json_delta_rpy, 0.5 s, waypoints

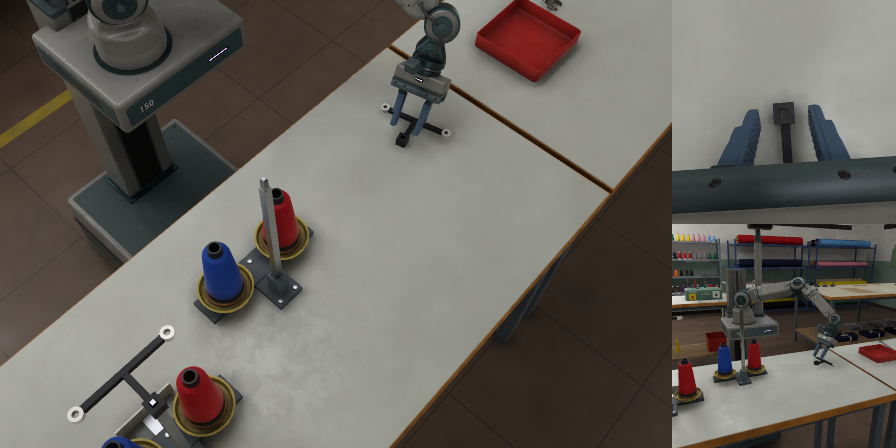R 574 297 50, 13 -54 -83, -97 -24 0, 43. Base. Camera 1122 -524 1264, -35 38 -86, 73 68 0

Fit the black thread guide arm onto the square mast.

{"arm": {"position": {"x": 3.5, "y": -13.0, "z": -30.5}}, "base": {"forward": 0.2, "left": 0.0, "turn_left": 0.0}}
